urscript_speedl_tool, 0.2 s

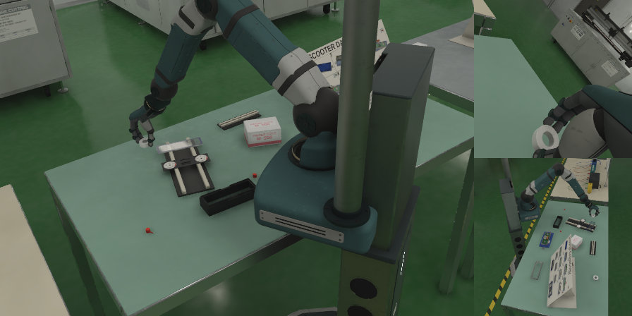R -343 793 1315, -1 100 0, -78 -1 63, 32, tips 15 22 124, 24 69 126, 7 70 125. Base. Camera 871, -4 56 83, 100 7 0

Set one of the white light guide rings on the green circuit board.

speedl(in_tool([-0.152, -0.167, -0.026, 0.00, 0.01, 0.25]), a=5)
rq_move(208)
set_thumb([0.000, 0.000, 0.000])
set_index([0.000, 0.000, 0.000])
set_middle([0.000, 0.000, 0.000])
set_base([0.000, 0.000, 0.00])
